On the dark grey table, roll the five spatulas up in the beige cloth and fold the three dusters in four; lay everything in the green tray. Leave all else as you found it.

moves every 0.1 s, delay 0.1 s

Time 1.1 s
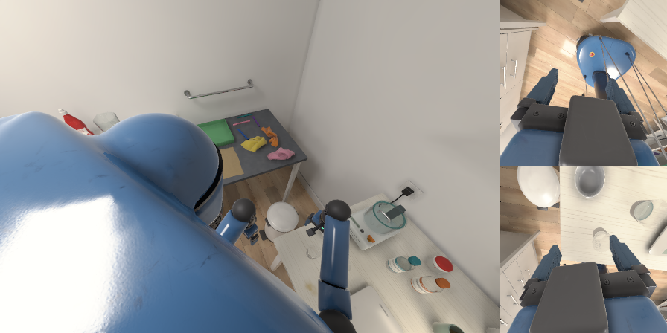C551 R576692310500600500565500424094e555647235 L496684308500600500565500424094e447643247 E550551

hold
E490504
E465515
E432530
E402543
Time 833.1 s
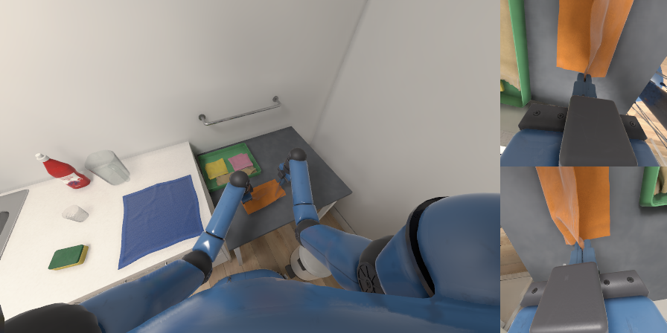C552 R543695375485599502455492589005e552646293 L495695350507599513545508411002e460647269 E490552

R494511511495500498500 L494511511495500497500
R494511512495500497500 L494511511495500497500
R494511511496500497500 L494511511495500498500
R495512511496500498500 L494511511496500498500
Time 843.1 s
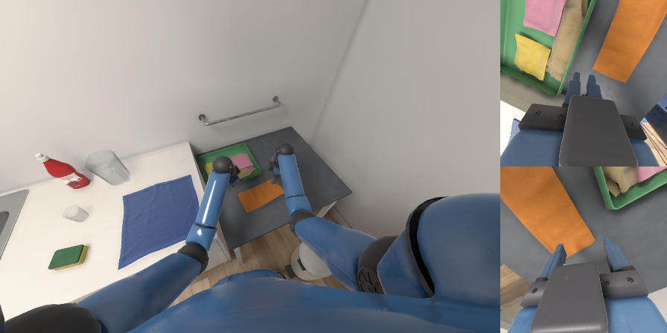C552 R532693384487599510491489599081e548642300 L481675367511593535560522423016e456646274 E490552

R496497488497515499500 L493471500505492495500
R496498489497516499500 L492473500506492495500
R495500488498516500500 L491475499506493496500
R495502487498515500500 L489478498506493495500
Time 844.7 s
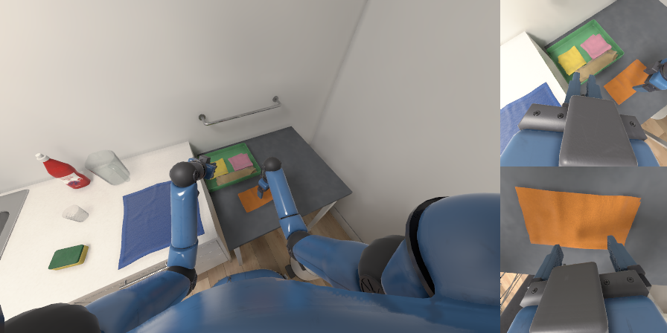C552 R523697362498600503576500565086e544649284 L459639363511568572594517470016e448651261 E490552

R498510494499508500500 L482486496508490493500
R498512495499507500500 L482487496508489493500
R498513495499507500500 L482486496509489493500
R499512496499507500500 L482486496509489493500
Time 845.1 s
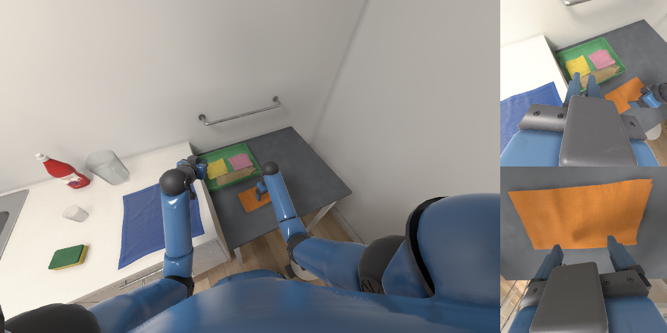C552 R522702359499600501584500554086e544650282 L451633362505558581599510487016e446652256 E490552

R499512496499507499500 L482487496509489493500
R499509497500505499500 L485490497507492495500
R499507498500503500500 L489493498505494496500
L494496499
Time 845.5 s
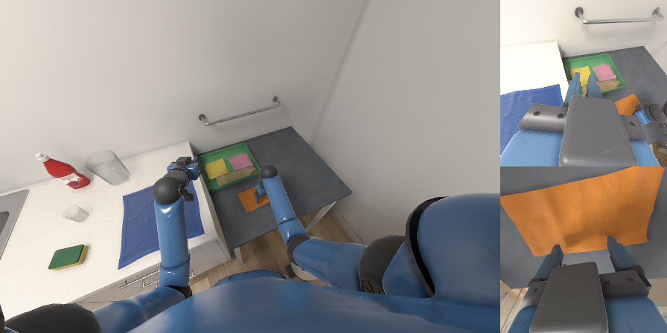C552 R521707358500600501588500547086e544650281 L444627360498548588600501501016e446653250 E490552

R500500500500501500500
hold
hold
hold
hold
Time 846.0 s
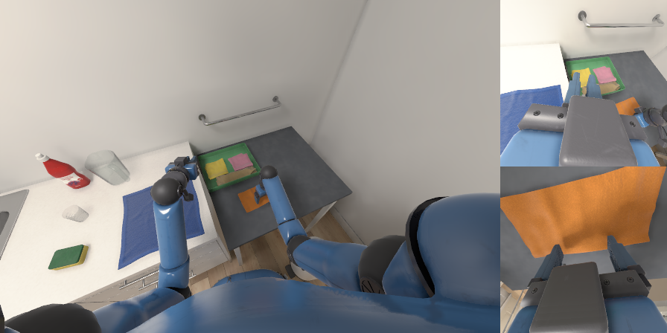C552 R521707358500600500589500546086e544650281 L443627360497547588600500503016e446654249 E490552

R500503499500499500500
R500506499
R501507499499499500500
R501506499
R500503499
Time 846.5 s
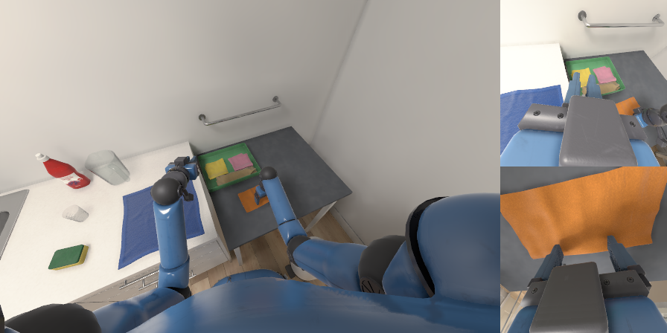C552 R521709357500600500588500547086e544650281 L443627360497547588600500503016e446654249 E490552

hold
hold
hold
R500500500
R500501500
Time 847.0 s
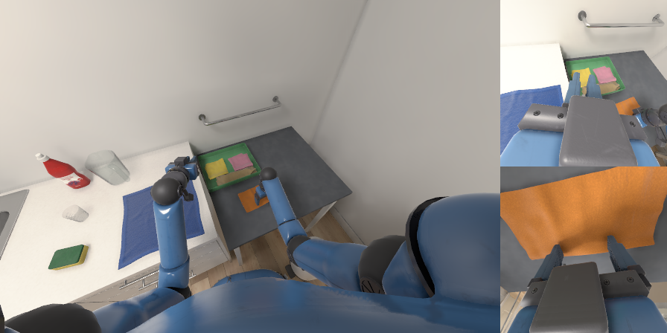C552 R521710357500600499588500547086e544650281 L443627360497547588600500503016e446654249 E490552

R500502500
hold
R500501500
R500501500
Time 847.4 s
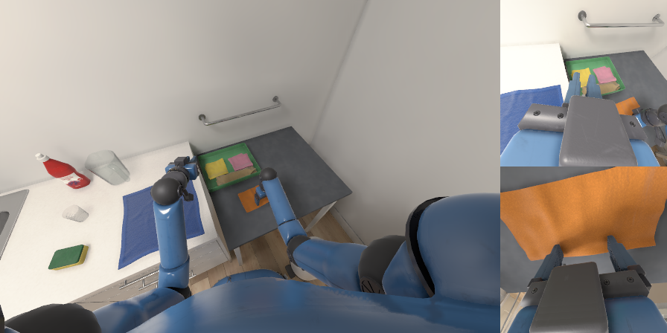C552 R521711357500600499588500547086e544650281 L443627360497547588600500503016e446654249 E490552

R500501500
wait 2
R500500500500500500497
R500500500500500500496
R500501500500500500509
hold
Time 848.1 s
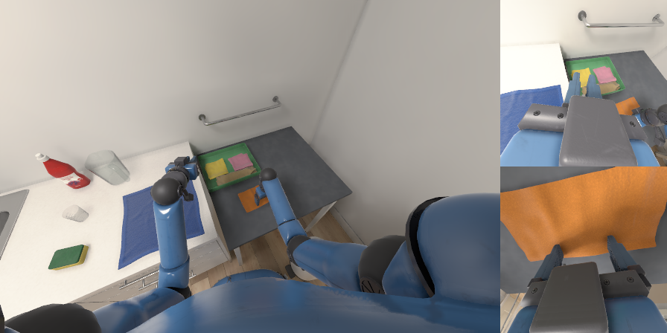C552 R521711357500600499588500547086e544650281 L443627360497547588600500503016e446654249 E490552

R500501500500500501497
R500501500500500501497
R501502499500500500497
hold
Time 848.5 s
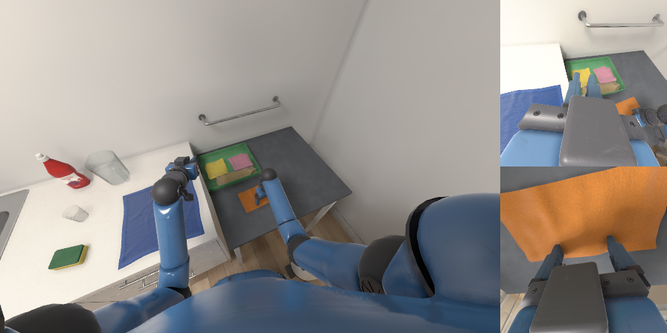C552 R521712357499600499588501547085e544650281 L443627360497547588600500503016e446654249 E490552

R500502499500500500497
R500503499
R500503499500500500497
R500502499499500500497
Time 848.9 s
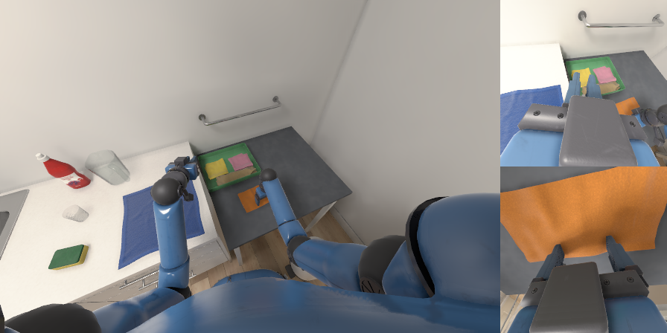C552 R521712357500600500588500547077e544650281 L443627360497547588600500503016e446654250 E490552

hold
hold
hold
R500503499500500500497
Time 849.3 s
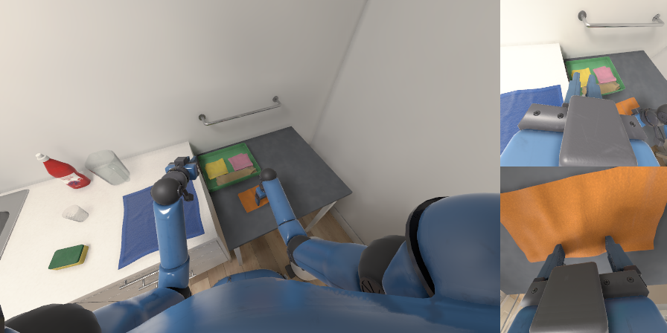C552 R521712357500600500588500547074e544650281 L443627360497547588600500503016e446654249 E490552

hold
R500503499500500501497
hold
R501503499499500500497
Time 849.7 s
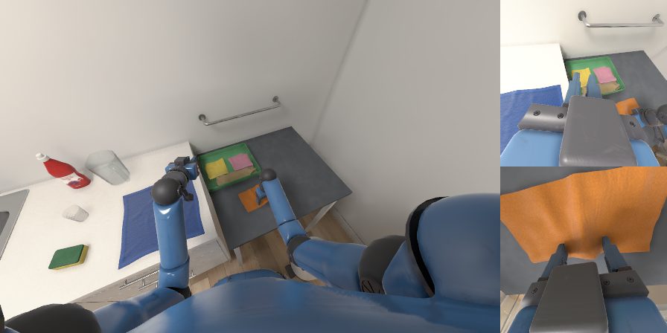C552 R521712358499600500588500547068e544650281 L443627360497547588600500503016e446654250 E490552

hold
R500503499500500500497
hold
R500503499499500500497
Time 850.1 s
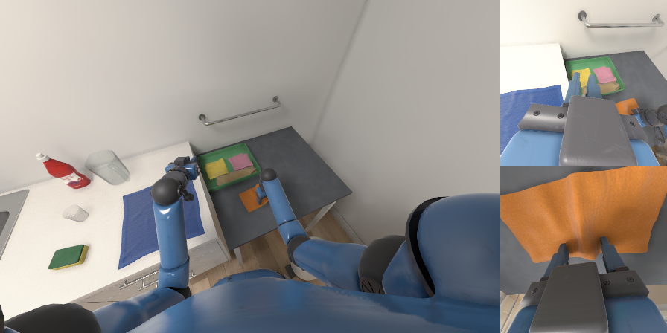C552 R521712357500600500588500547063e544650281 L443627360497547588600500503016e446654250 E490552

hold
R500503499500500500497
hold
R501503499499500500497
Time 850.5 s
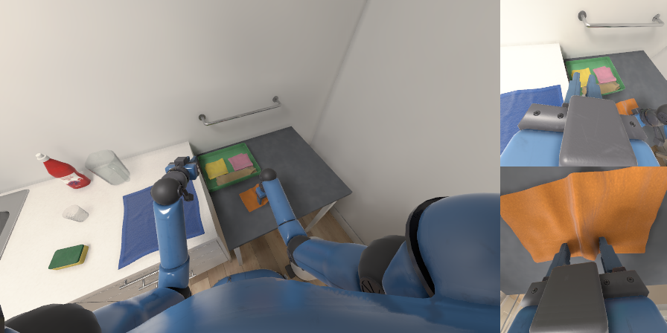C552 R521712357500600500588500547057e544650281 L443627360497547588600500503016e446654250 E490552

hold
R500503499500500500497
hold
R500503499500500500497
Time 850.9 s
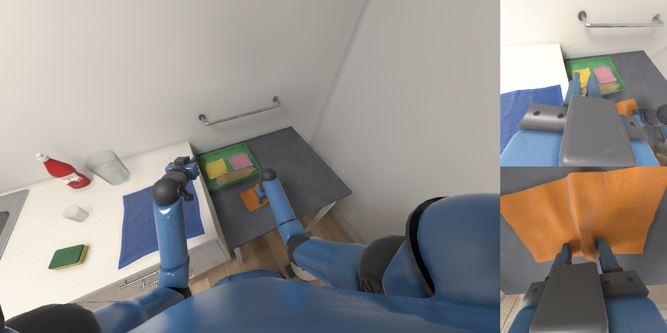C552 R521712357500600500588500547051e544650281 L443627360497547588600500503016e446654250 E490552

hold
R501503499499500500497
hold
R500503500500500500497
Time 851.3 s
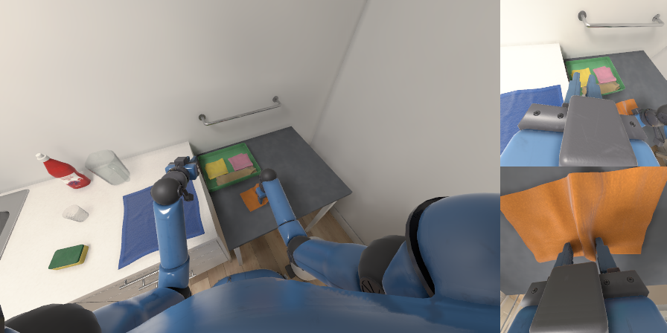C552 R521712357500600500588500547045e544650281 L443627360497547588600500503016e446654250 E490552

hold
R500503499499500500497
hold
R501503499500500500497
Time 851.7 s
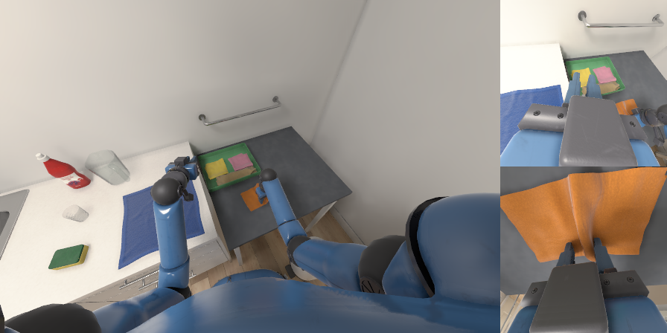C552 R521712358500600500588500547040e544650281 L443627360497547588600500503016e446654250 E490552

hold
R500503499500500500497
hold
R500503499499500500497
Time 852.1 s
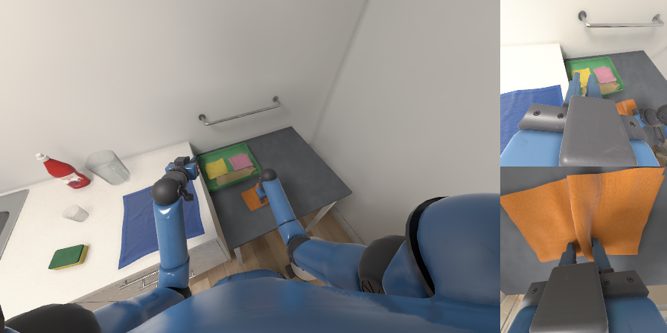C552 R521712357500600501588500547034e544650281 L443627360497547588600500503016e446654250 E490552

hold
R501504499500500500497
hold
R500503499499500500497
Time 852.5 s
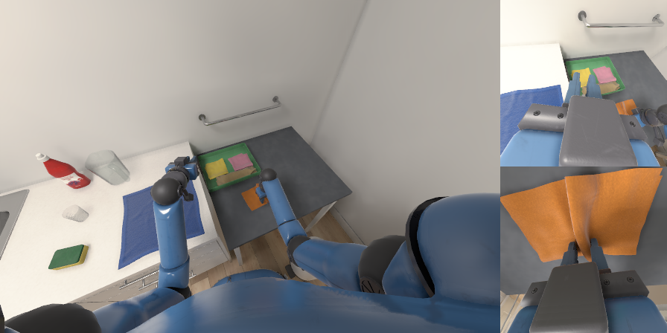C552 R521712357500600500588500547028e544650281 L443627360497547588600500503016e446654250 E490552

hold
R501504500500500500497
hold
R500503499499500500497
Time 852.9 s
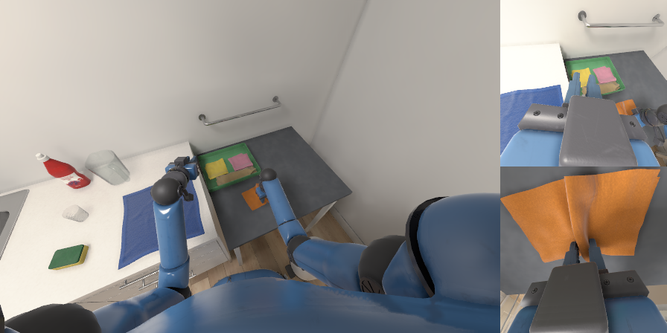C552 R521712358500600500588500547022e544650281 L443627360497547588600500503016e446654250 E490552

hold
R501503499500500500497
hold
R500503499500500500497
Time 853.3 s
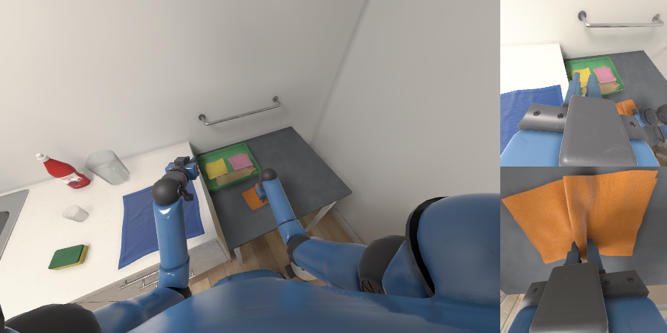C552 R521712357500600500588500547017e544650281 L443627360497547588600500503016e446654250 E490552

hold
R500503499499500500497
hold
hold
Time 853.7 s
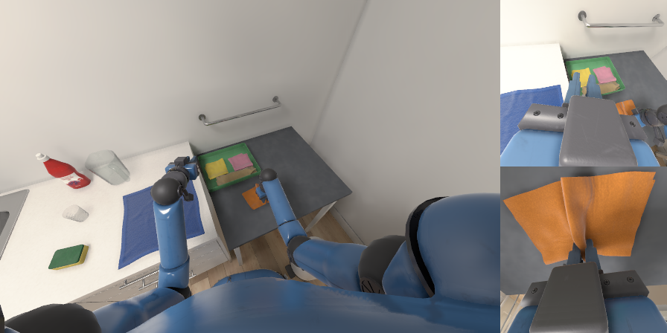C552 R521712358500600500588500547012e544650281 L443627360497547588600500503016e446654250 E490552

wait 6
R501504499
hold
R500503499
hold
hold
hold
hold
hold
R501504499
hold
hold
hold
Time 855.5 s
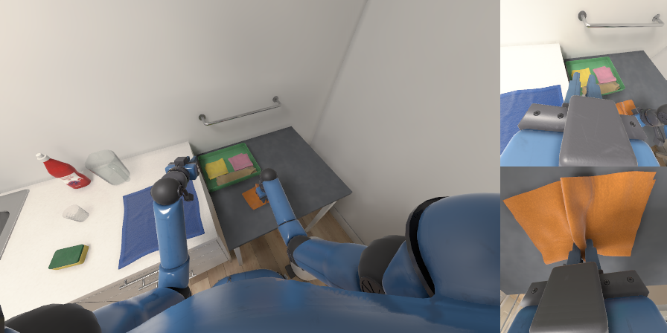C552 R521712357500600500588500547012e544650281 L443627360497547588600500503016e446654250 E490552

R500503499
hold
hold
R501504499
hold
hold
hold
hold
R500503499
hold
hold
R501504499
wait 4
R500503499500500500497
R500502499
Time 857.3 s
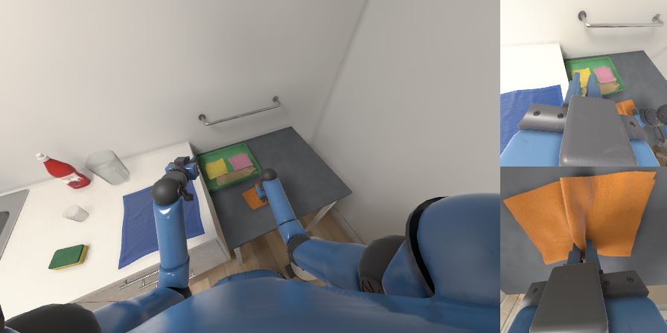C552 R521712358500600500588500547012e544650281 L443627360497547588600500503016e446654250 E490552

hold
hold
R501501499499501499497
hold
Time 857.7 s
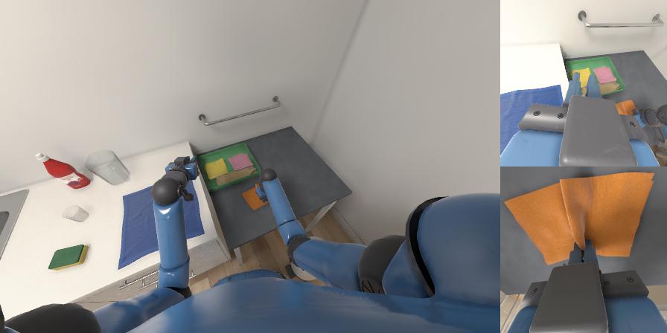C552 R521712357500600500588500547007e544650281 L443627360497547588600500503016e446654250 E490552

R500500500500500500500
hold
R500499500
R500498500
R500496500
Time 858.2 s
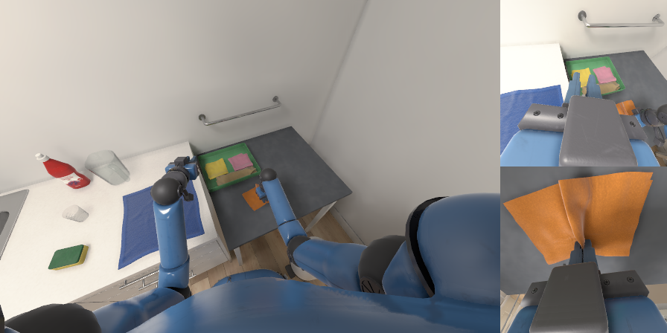C552 R521712357500600500589500546007e544650281 L443627360497547588600500503016e446654249 E490552

R500494500499500500500
R500492499498500499500
R500490499498500499500
R500488499498500499500
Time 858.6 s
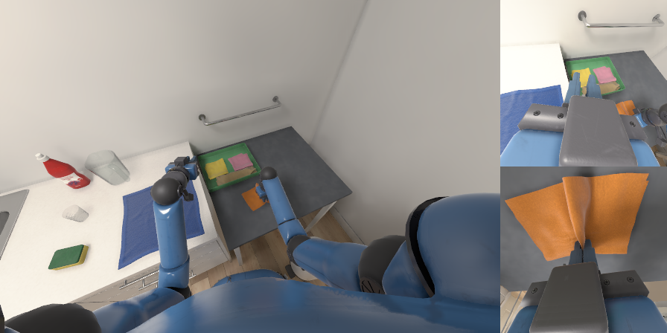C552 R522709357501600498589500546007e544650281 L443627360497547588600500503016e446654249 E490552

R501487499497500498500
R501486499496500498500
R500486499496500498500
R500487499497500498500
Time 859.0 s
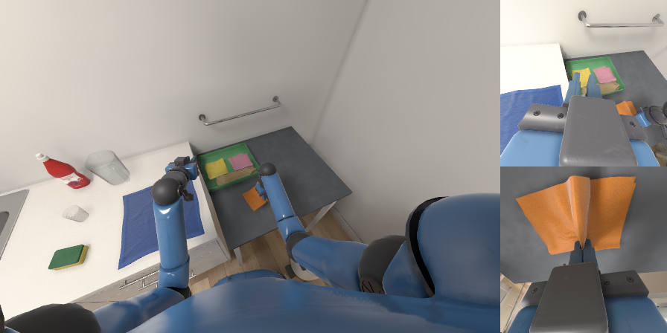C552 R522704357503600494589500546007e543649284 L443627360497547588600500503016e446654249 E490552

R500489499498500499500
R500493499
hold
hold
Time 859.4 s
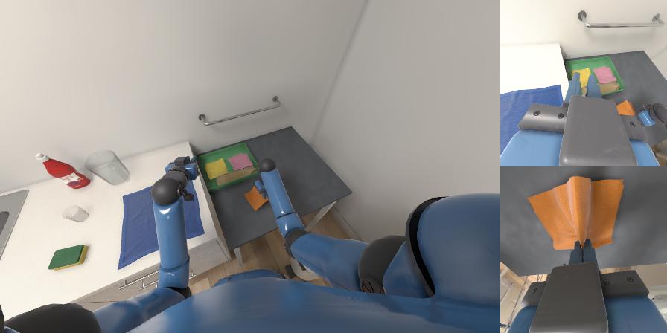C552 R522699356504599491589500546007e542649285 L443627360497547588600500503016e446654249 E490552

hold
hold
hold
R500495501
R499490503501499500500
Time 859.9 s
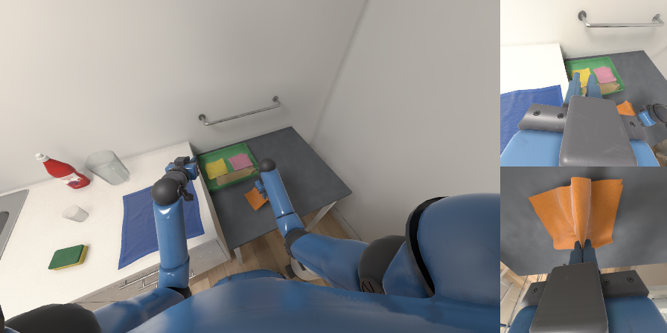C552 R522699356504599491589500546007e542649285 L443627360497547588600500503016e446654249 E490552

R499484505503499501500
R498480505503499502500
R497479506503499502500
R497480508504499502500
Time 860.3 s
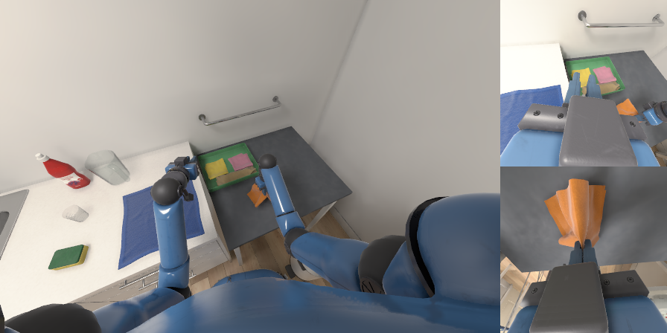C552 R521691358503600495588500547007e542648286 L443627360497547588600500503016e446654249 E490552

R496481510504498502500
R495481511503496501500
R495481512503496501500
R495482512503496501500
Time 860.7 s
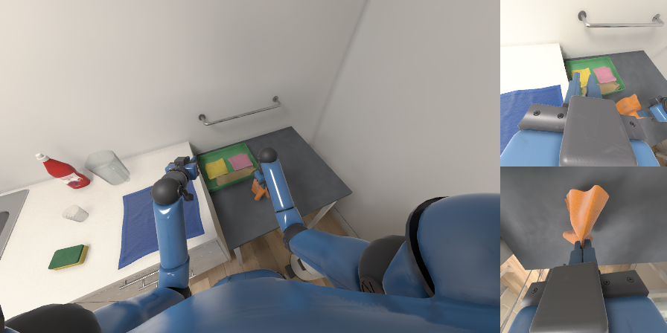C552 R519683363501600500586499551007e541647289 L443627360497547588600500503016e446654249 E490552

R495485511502492500500
R495488511502489499500
R496491510501488498500
R496491510501487497500
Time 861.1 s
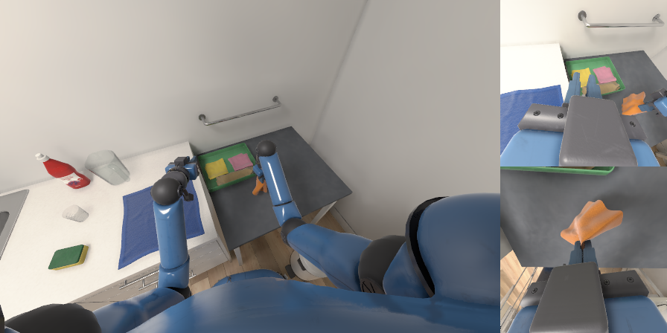C552 R517677368501600504579497562007e540645293 L443627360497547588600500503016e446654249 E490552

R496491510501487497500
R496491511501487497500
R496491511501487497500
R495491510501487497500
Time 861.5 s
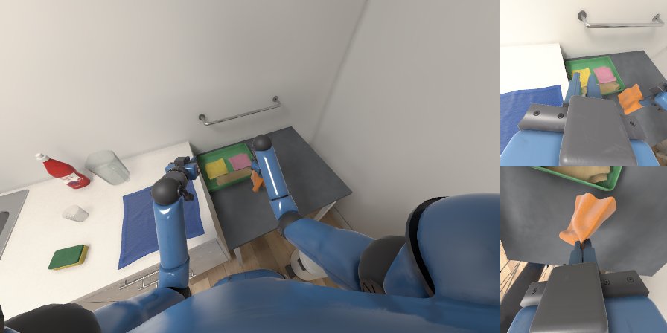C552 R515673373504600505565493576007e537642298 L443627360497547588600500503016e446654249 E490552

R495492509501487497500
R496492509501487496500
R496493509501488495500
R496493509501488495500
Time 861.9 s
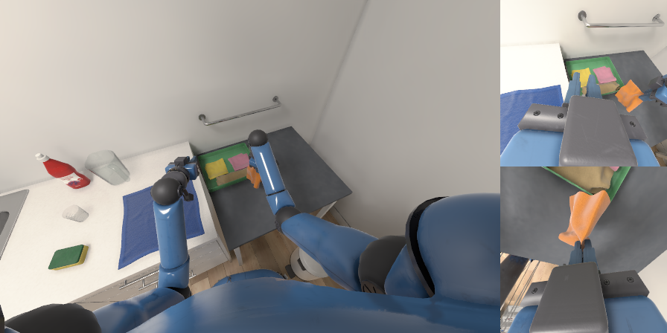C552 R513669377509599508548489587007e535639302 L443627360497547588600500503016e446654249 E490552

R495493508501488495500
R496494508501488494500
R496494508502488494500
R495494508502488494500
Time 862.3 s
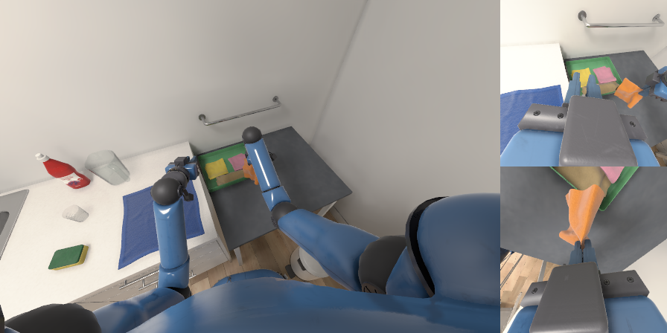C552 R511667381515598511530485594006e531637305 L443627360497547588600500503016e446654249 E490552

R495494508501488494500
R495493508501488494500
R495493508501488494500
R495494509502488495500
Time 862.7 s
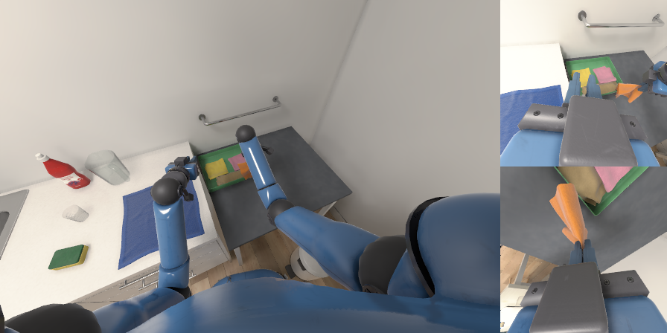C552 R509664384522596516510481598006e528635306 L443627360497547588600500503016e446654249 E490552

R496493509502489495500
R496493508501488494500
R494493508501488495500
R493492509502488496500
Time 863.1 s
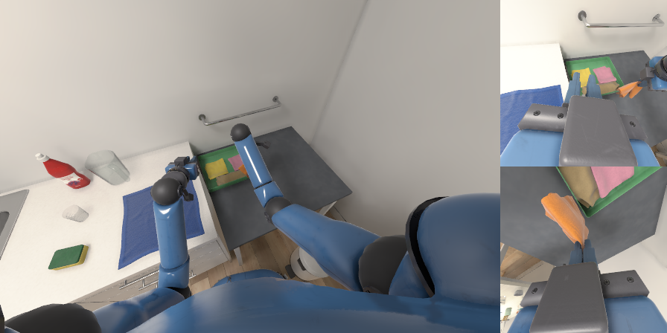C552 R507661388526594523491479597006e526633307 L443627360497547588600500503016e446654249 E490552

R494491510502487496500
R494491509502487496500
R493491509502488496500
R493491509502488496500
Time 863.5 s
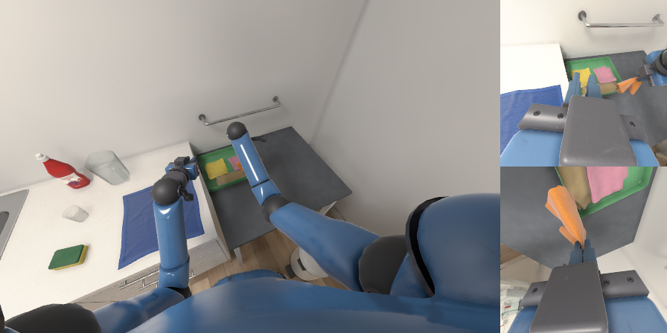C552 R504658393527591530471478593006e524631308 L443627360497547588600500503016e446654249 E490552

R493491509502487496500
R493491509501487496500
R493491510501488496500
R493491510502488496500
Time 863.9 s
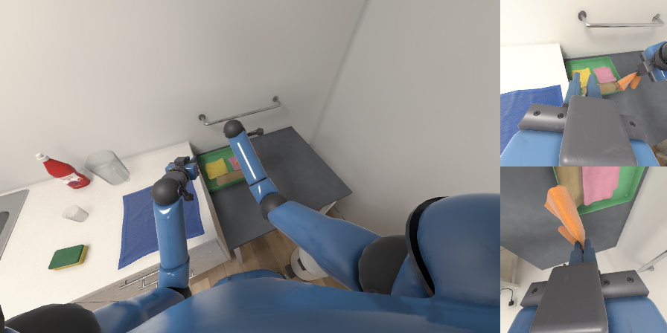C552 R501654397526589537452478585006e522630309 L443627360497547588600500503016e446654249 E490552

R492491509502487496500
R492491509502488496500
R491489511502489497500
R489486513502491498500
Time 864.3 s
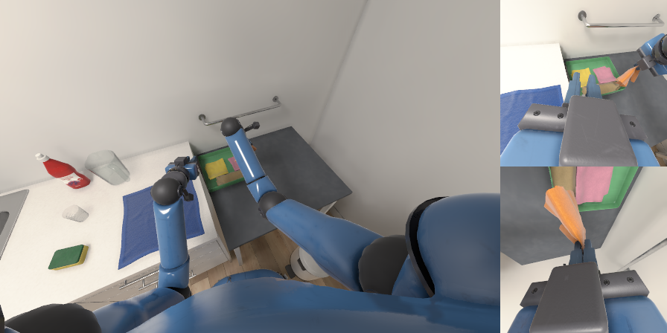C552 R498650401524586544436480574006e520628310 L443627360497547588600500503016e446654249 E490552

R488485514502492498500
R488486514502492498500
R488486513502491499500
R488485513502491499500
